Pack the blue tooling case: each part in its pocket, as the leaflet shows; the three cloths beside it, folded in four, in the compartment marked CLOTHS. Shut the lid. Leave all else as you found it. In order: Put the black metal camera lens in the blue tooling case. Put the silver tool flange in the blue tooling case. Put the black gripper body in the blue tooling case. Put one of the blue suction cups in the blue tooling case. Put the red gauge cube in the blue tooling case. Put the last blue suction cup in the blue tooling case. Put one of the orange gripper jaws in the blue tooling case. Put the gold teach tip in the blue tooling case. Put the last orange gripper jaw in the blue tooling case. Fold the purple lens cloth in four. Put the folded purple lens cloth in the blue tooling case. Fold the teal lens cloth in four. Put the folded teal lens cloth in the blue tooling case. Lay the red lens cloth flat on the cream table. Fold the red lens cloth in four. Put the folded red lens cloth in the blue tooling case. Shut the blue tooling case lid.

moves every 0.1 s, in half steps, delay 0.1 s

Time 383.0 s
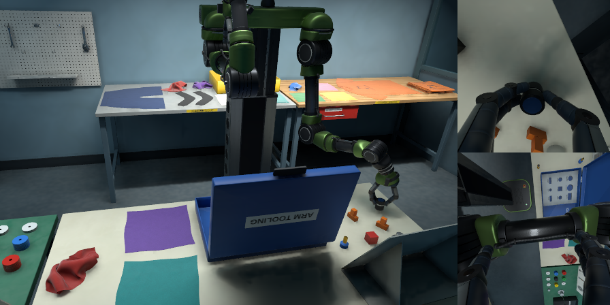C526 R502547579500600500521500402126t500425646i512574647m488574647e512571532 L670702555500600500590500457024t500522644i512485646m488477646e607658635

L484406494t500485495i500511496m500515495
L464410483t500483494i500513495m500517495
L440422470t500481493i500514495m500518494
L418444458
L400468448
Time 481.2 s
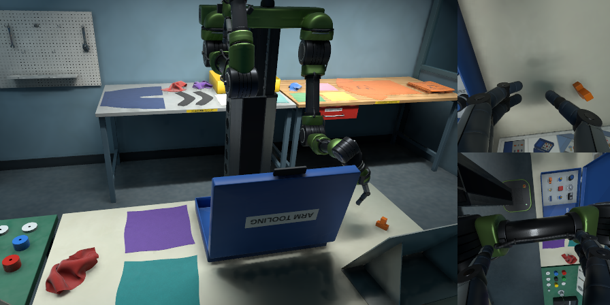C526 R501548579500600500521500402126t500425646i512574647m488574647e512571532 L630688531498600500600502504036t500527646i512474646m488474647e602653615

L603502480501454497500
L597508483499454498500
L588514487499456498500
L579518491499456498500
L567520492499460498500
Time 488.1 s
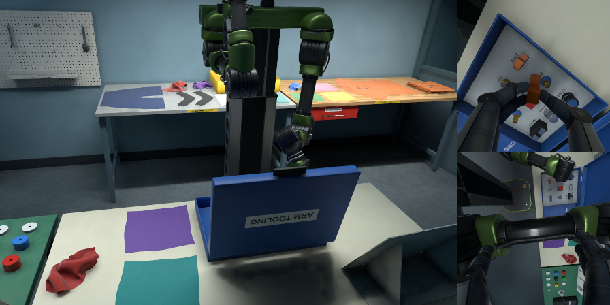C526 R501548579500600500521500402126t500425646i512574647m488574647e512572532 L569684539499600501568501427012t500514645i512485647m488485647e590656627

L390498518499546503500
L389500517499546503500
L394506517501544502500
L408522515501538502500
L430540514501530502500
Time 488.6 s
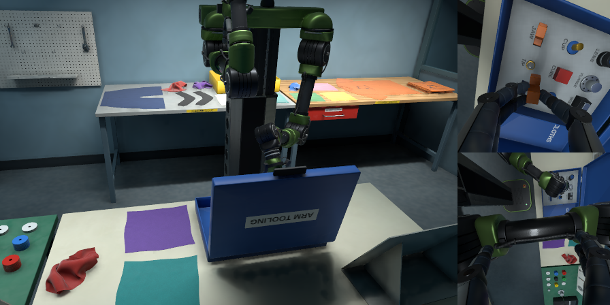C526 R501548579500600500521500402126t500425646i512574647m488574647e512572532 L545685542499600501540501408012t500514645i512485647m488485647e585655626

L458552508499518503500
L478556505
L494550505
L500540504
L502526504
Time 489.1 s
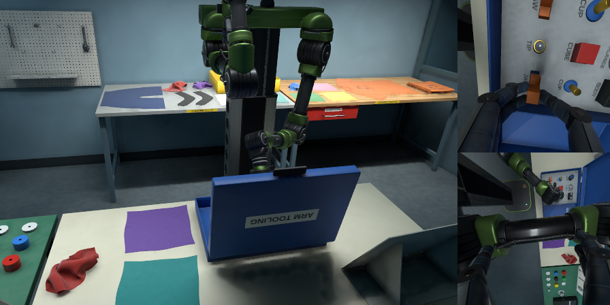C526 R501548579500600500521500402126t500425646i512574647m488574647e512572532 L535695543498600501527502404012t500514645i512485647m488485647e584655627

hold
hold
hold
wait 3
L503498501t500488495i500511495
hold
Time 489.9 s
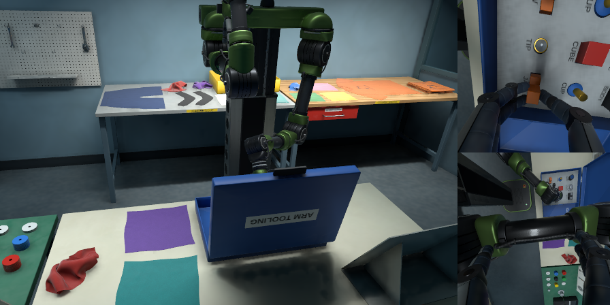C526 R501548579500600500521500402126t500425646i512574647m488574647e512572532 L535698544498600501527501404012t500514645i512485647m488485647e584656628

hold
hold
L501500502503500501500
L503500501504500500500
L502502499504500500500
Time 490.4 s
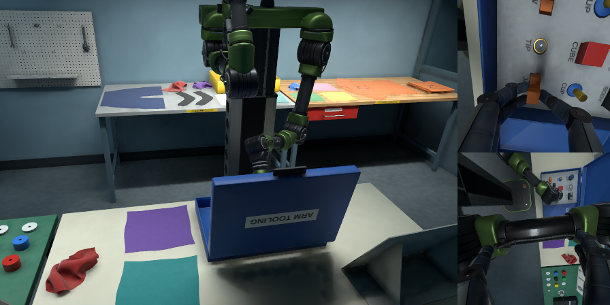C526 R501548579500600500521500402126t500425646i512574647m488574647e512572532 L536698543498600502527502404012t500514645i512485646m488485647e584656628

L502506499
L501508502
L501510502
L502512504
L501514502
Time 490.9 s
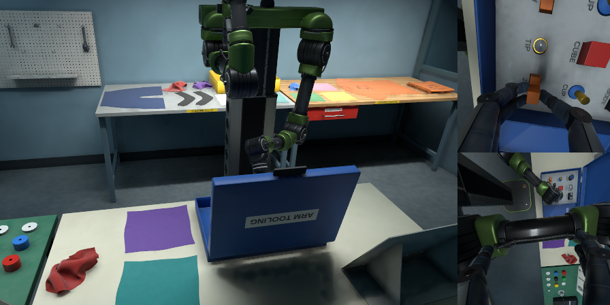C526 R501548579500600500521500402126t500425646i512574647m488574647e512572532 L536700543498600503527504404012t500514645i512485646m488485647e584655627

L502516504
L503514503
hold
hold
hold
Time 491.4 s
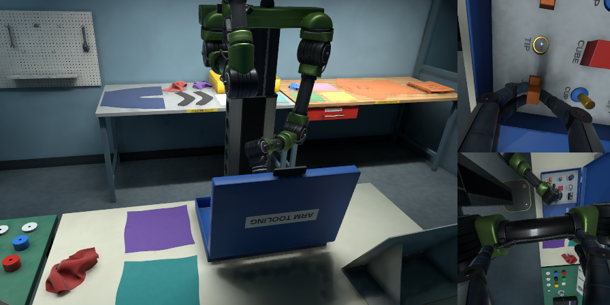C526 R501548579500600500520500402126t500425646i512574647m488574647e512572532 L536703543498600503527504404012t500514645i512485646m488485646e584655627

L501500502t500491497i500508497m500508497
Lt500497499i500503499m500503499
Lt500501500i500499500m500499500
Lt500502500i500498500m500498500
Lt500503500i500497500m500497500
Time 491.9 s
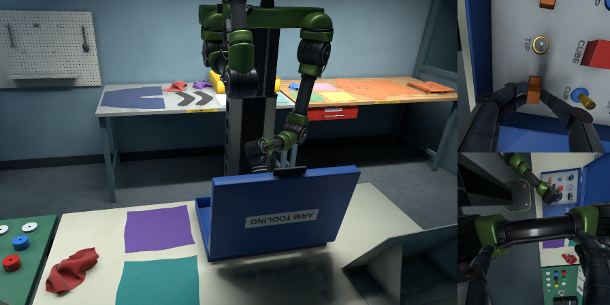C526 R501548579500600500521500402126t500425646i512574647m488574647e512572532 L536703543498600503527504404015t500516645i512484647m488484647e584655627

Lt500504500i500496500m500496500
Lt500509500i500492500m500491500
Lt500508500
Lt500506500i500495500
hold
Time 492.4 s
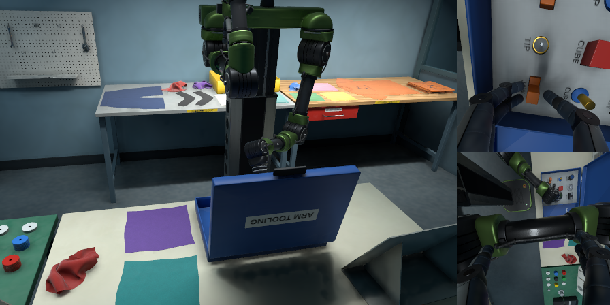C526 R501548579500600500521500402126t500425646i512574647m488574647e512572532 L536703543498600503527504404032t500525645i512476647m488475647e584655627

hold
hold
L501488502t500504500i500496500m500496500
L502476504t500512500i500487500m500488500
L501456502t500520500i500480500m500480500
L501440502t500525500i500475500m500475500
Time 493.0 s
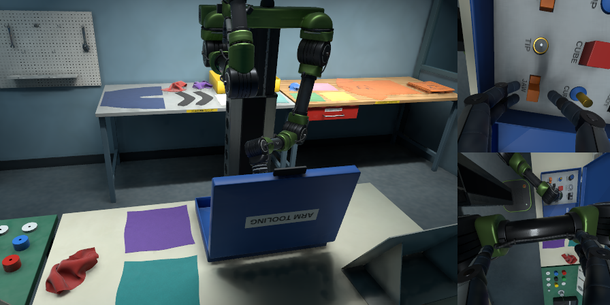C526 R501548579500600500521500402126t500425646i512574647m488574647e512572532 L536701543498600503527504404050t500534646i512467647m488467647e584655627

L500426500t500521500i500479500m500479500
L499418498m500487499
L494412492501500502500
L491408484499502503500
L485404476498502505500
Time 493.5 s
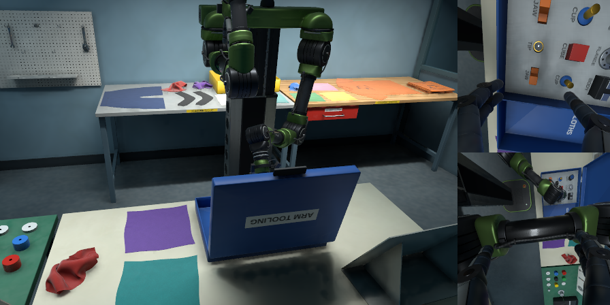C526 R501548579500600500521500402126t500425646i512574647m488574647e512572532 L535685542497600503527504404098t500558646i512443647m488443647e582654624

L480400465496502506500
L475398454496500506500
L470398448495500509500
L468398444495500509500
L469402446495502509500
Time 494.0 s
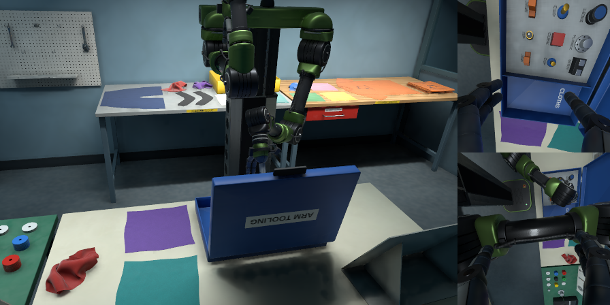C526 R501548579500600500521500402126t500425646i512574647m488574647e512572532 L530664533492600500526502403098t500558646i512443647m488443646e575649614

L474410450494502507500
L478426461496500506500
L487454475
L493478490497500503500
hold
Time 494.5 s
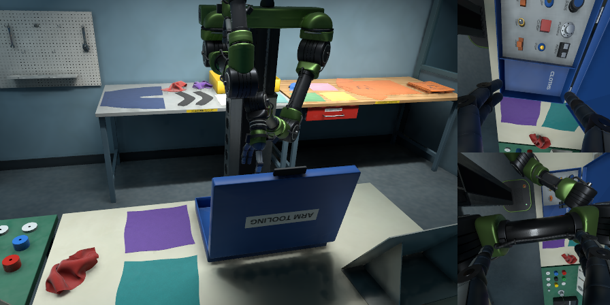C526 R501548579500600500521500402126t500425646i512574647m488574647e512571532 L525648524488599498525501403098t500558646i512443647m488443646e568641602

hold
L502498504500500500500
hold
hold
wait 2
L503498503 B500499500
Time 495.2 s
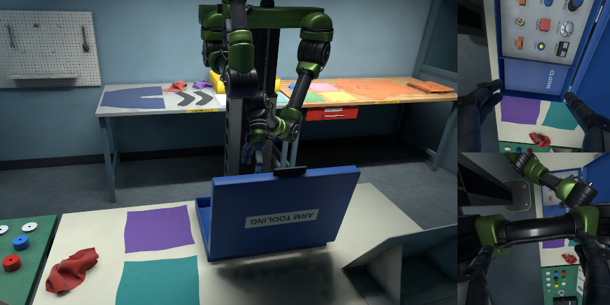C526 R501548579500600500521500402126t500425646i512574647m488574647e512571532 L525648524488599498525501403098t500558646i512443647m488443646e568641601

L506498504 B500498500
L509498505 B500497500
L511498504 B500496500
L513498505 B500495500
L515500504 B500494500
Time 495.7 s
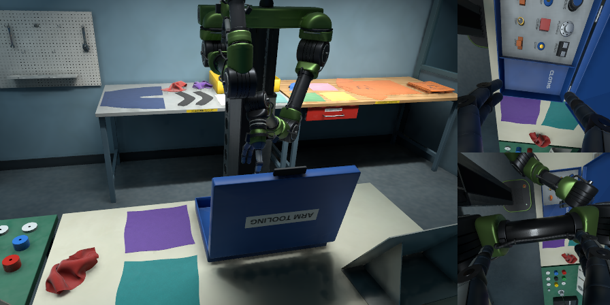C526 R500548579500600500521500402126t500425646i512574647m488574647e511571532 L525648524487599497525501403098t500558646i512443647m488443646e567641601

L518500505 B500493500
L518500507 B500492500
L521498508 B500492500
L524498509 B500491500
L527498507 B500490500
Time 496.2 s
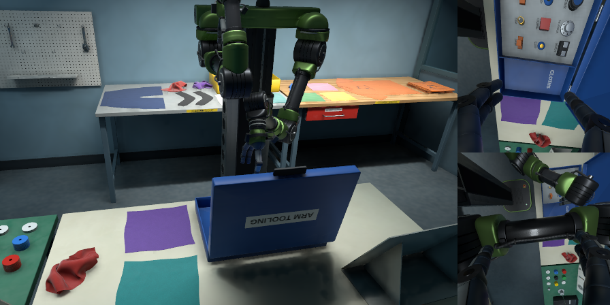C526 R496548578500600500520500402126t500425646i512574647m488574647e507571531 L524648524488599498525501403098t500558646i512443647m488443646e565643602

L530498508 B500489500
L530498508 B500488500
L530500508 B500487500
L533498509 B501487500
L535498509 B501486500
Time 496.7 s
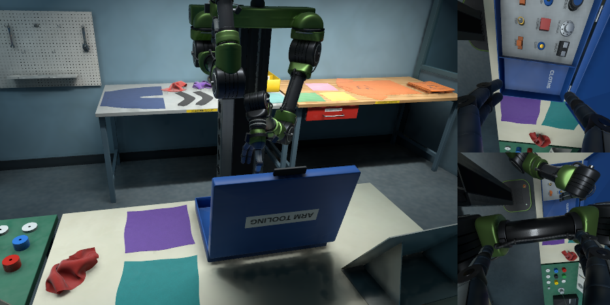C526 R490548577500600500521500402126t500425646i512574647m488574647e501571530 L524648524488599497525501403098t500558646i512443647m488443646e562644602

L537498510 B500485500
L540500511 B500485500
L538498512 B500485500
L541498513 B500484500
L542500512 B500483500
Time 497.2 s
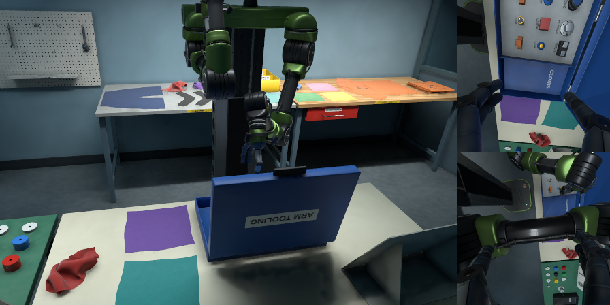C526 R482548575500600500520500402126t500425646i512574647m488574647e494571528 L524648524487599497525501403098t500558646i512443647m488443646e559647602

L542500512 B500483500
L542498510 B500483500
L542498512 B500483500
L543498514 B501483500
L545500513 B500483500
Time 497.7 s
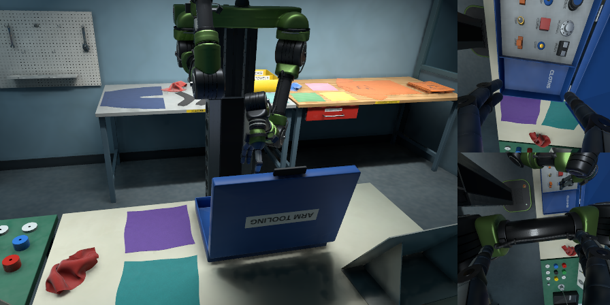C526 R473548573500600500521500402126t500425646i512574647m488574647e485571526 L524648524487599497525501403098t500558646i512443647m488443646e554649602

L544500511 B500482500
L545500513 B500482500
L542498512 B501482500
L544498511 B500483500
L544498511 B500483500
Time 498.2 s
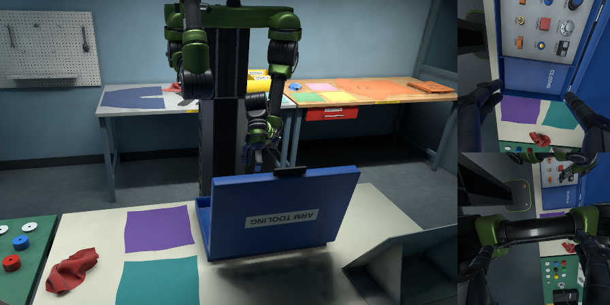C526 R464548571500600500521500402126t500425646i512574647m488574647e476571524 L524648524487599497525501403098t500558646i512443647m488443646e549650602

L545498513 B500483500
L543498514 B500483500
L541500513 B500483500
L540500511 B500484500
L540500511 B500484500
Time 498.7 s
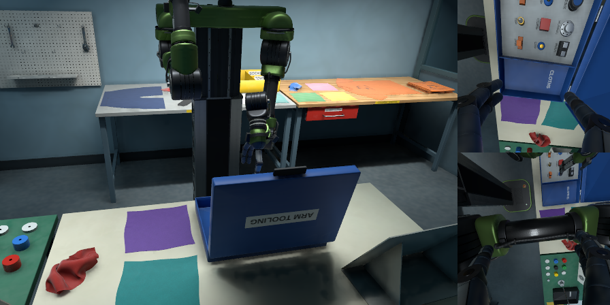C526 R455548569500600500521500402126t500425646i512574647m488574647e467571522 L524648524487599497525501403098t500558646i512443647m488443646e544652603

L540498511 B500485500
L538498512 B501485500
L535498510 B501486500
L535500509 B500487500
L533500509 B500488500
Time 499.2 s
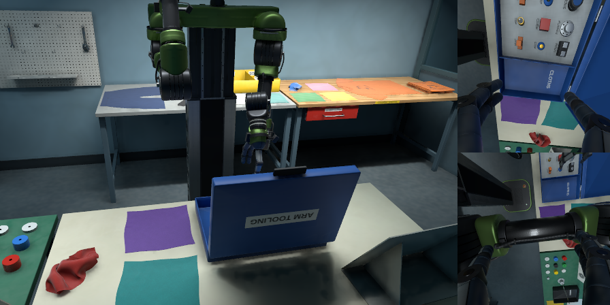C526 R448548567500600500521500402126t500425646i512574647m488574647e459571520 L525648524487599497525501403098t500558646i512443647m488443646e539653603

L531498510 B500488500
L530498508 B500488500
L527498507 B500489500
L525498506 B500491499
L523500507 B500492499
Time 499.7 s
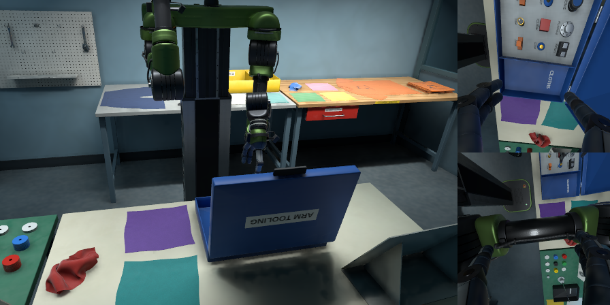C526 R441548566500600500521500402126t500425646i512574647m488574647e453571519 L525648524487599497525501403098t500558646i512443647m488443646e535653603

L521500508 B500492500
L518500507 B500493501
L516498506 B500494500
L513498505 B500495500
L511498506 B500495500
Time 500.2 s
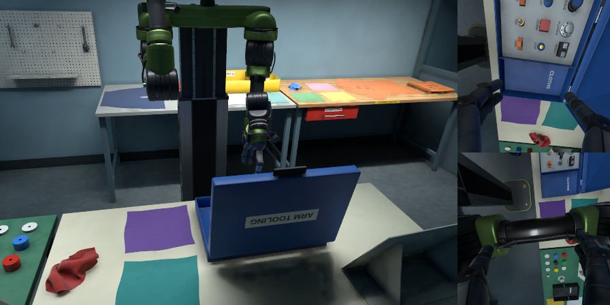C526 R438548565500600500520500402126t500425646i512574647m488574647e449571518 L525648524487599498525501403098t500558646i512443647m488443646e533654603

L509500505
L506498504 B500498500
L505498502
hold
hold
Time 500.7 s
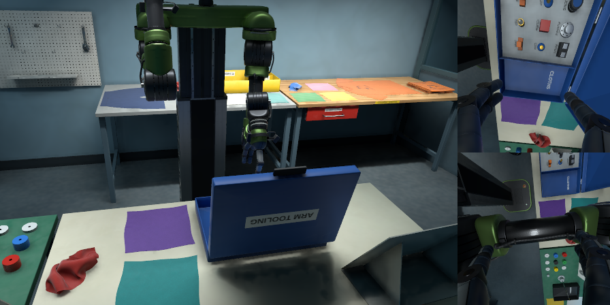C526 R437548565500600500520500402126t500425646i512574647m488574647e447571518 L525648524488599498525501403098t500558646i512443647m488443646e532654603

hold
hold
B500499500
B500494500
B500483500
B500471500
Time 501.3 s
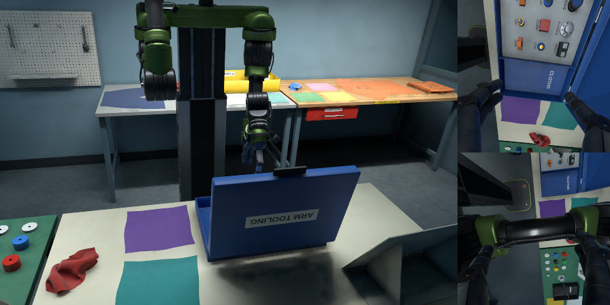C526 R436547565500600500520500402126t500425646i512574647m488574647e446571518 L525648524487599497525501403098t500558646i512443647m488443646e531654603

B501459500
B501450500
B501443501
B500439501
B500438501
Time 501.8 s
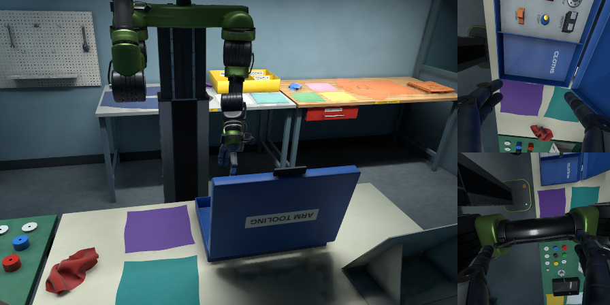C526 R410548559500600500521500402126t500425646i512574647m488574647e424572513 L499648518488599498525501403098t500558646i512443647m488443646e509654598

B500440500
B501444500
B501450500
B501458500
B500468500
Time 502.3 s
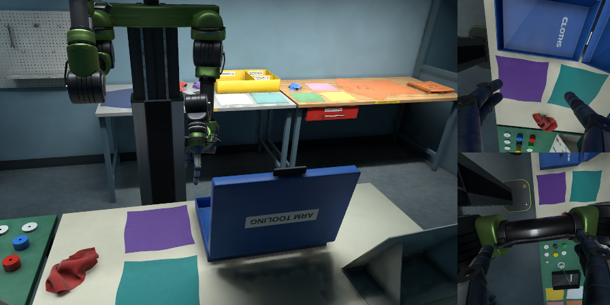C526 R381548552500600500521500402126t500425646i512574647m488574647e395571506 L470648512488599498525501403098t500558646i512443647m488443646e479654591

B500480500
hold
hold
hold
hold
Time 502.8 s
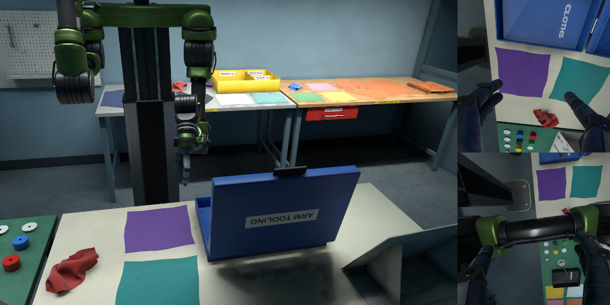C526 R375547551500600500521500402126t500425646i512574647m488574647e387571505 L464648511487599497525501403098t500558646i512443647m488443646e470654590

hold
hold
hold
hold
hold
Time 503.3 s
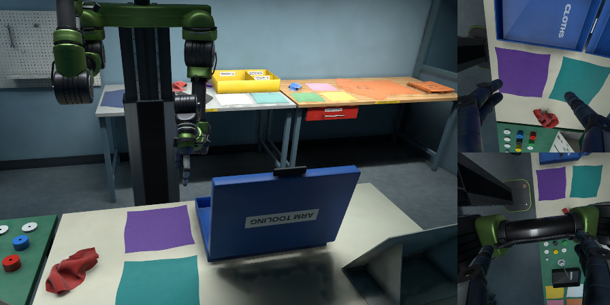C526 R374548551500600500521500402126t500425646i512574647m488574647e386571504 L464648510488599498525501403098t500558646i512443647m488443646e470654589

hold
hold
hold
hold
hold
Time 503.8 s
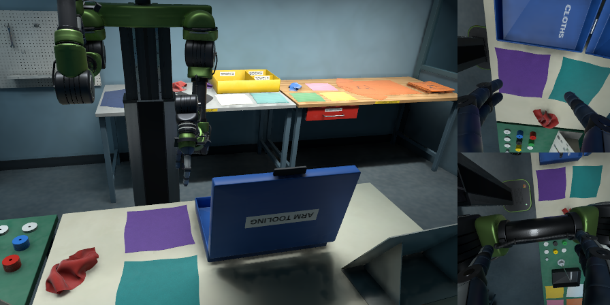C526 R375548551500600500521500402126t500425646i512574647m488574647e386571504 L464648511487599498525501403098t500558646i512443647m488443646e470654589

R500500504503498501500
R500502504505496502500
R501502506508494503500
R499504507512490503500
R499506507516488506500
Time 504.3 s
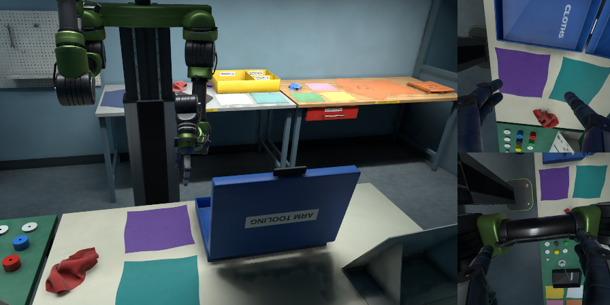C526 R375548552499600503523503403126t500425646i512574647m488574647e386573505 L464648511488599498525501403098t500558646i512443647m488443646e470654589

R497506508520484506500
R498506510524482509500
R496506511528478509500
R495506509534476511500
R494506507536474512500
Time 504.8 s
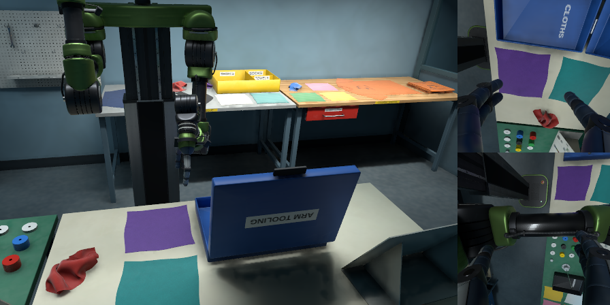C526 R374549553492598519535521409126t500425646i512574647m488574647e390580507 L464648511488599498525501403098t500558646i512443647m488443646e470654589

R494506505541470514500
R493504503544468515500
R491502500548466518500
R491498495550464519500
R492498488554460522500
